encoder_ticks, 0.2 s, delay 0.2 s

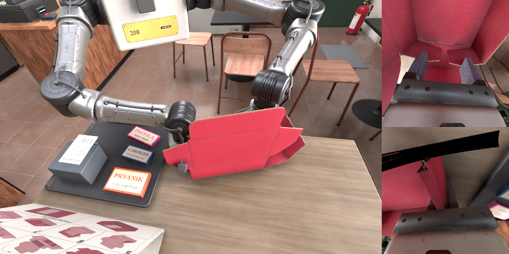R joints 72 11 -92 79 74 -82 76, 535 19 897, 0 0 -100, -10 -99 0, 9. L joints 78 44 -91 93 81 -82 -48, 555 251 955, 0 1 -100, -99 14 0, 72. Torso joints 383. Camera 917 -17 1434, -68 10 -72, 23 97 -8
2871,2168,999,2945,2888,1120,2908,9,2940,2552,1011,3108,2969,1119,1499,72,383

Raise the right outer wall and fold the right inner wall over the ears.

2857,2167,992,2935,2877,1132,2898,12,2932,2550,1008,3103,2967,1124,1498,72,382
